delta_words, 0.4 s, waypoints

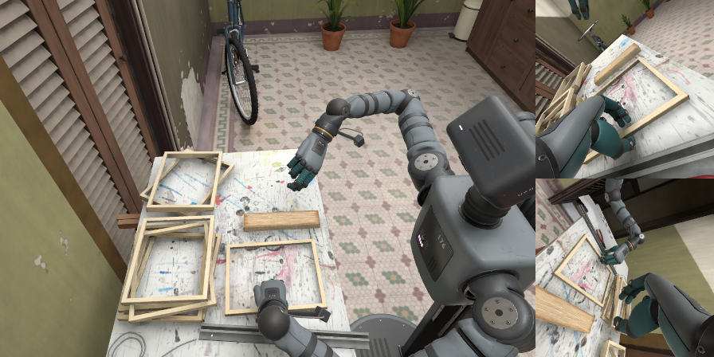R 56 696 671, -60 80 -3, -13 -13 -98, 32, tips 15 24 124, 24 70 126, 6 70 125, -10 40 66, -21 39 60. L 5 874 393, 0 100 5, 6 5 -100, 25, tips 15 -26 125, 24 -67 125, 6 -66 125, -10 -40 66, -22 -39 60. Camera 896, -2 72 70, 100 2 0

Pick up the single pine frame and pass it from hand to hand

R right 0t500499500i500499500m500499500r500500500l500500500 L right 1 down 8 tipaway 0 close 1t500500500i500500500m500501500r500500499l500500500
